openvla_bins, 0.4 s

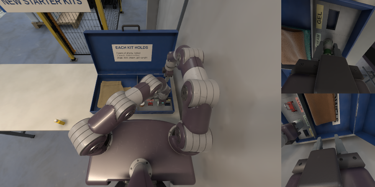R 207 -126 911, 0 47 88, 0 -88 47, 42. L 166 77 955, 0 46 89, 0 89 -46, 33. Base. Head 0 62. Camera 1753, 0 -47 -88

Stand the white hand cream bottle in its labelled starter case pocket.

128 128 128 128 128 128 115 128 129 129 128 128 128 76 128 128 128 128 128
